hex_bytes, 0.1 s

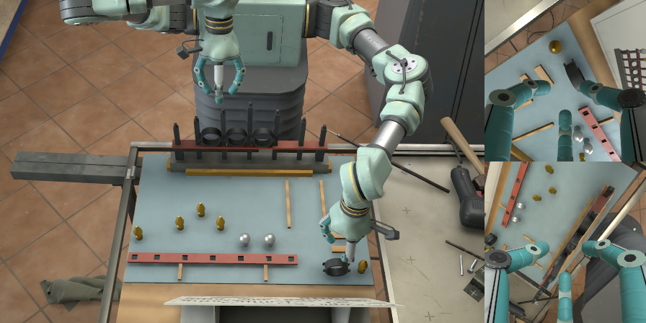R -50 880 939, -1 96 -27, 1 27 96, 47, tips 0 -31 147, 27 16 146, -27 15 147. L 229 1062 638, 0 100 1, -2 1 -100, 42, tips 0 29 146, 25 -15 147, -25 -14 146. Base. Camera 1186, 0 77 64, 100 0 0

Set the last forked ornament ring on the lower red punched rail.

91D7ED8197DC80F81CAB0800800800800800800800800800800800800800800800B39800800800800800800800800800800800800
